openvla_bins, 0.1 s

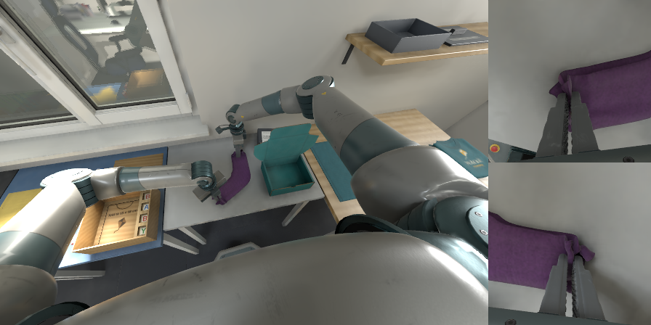R -34 -47 911, 1 63 78, -15 -77 62, 7. L -125 164 771, 6 50 86, 73 -61 30, 5. Base. Head -15 56. Camera 747, 0 -56 -83

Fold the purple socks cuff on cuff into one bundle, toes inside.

128 128 128 128 128 128 13 128 128 128 128 128 128 10 128 128 128 128 128
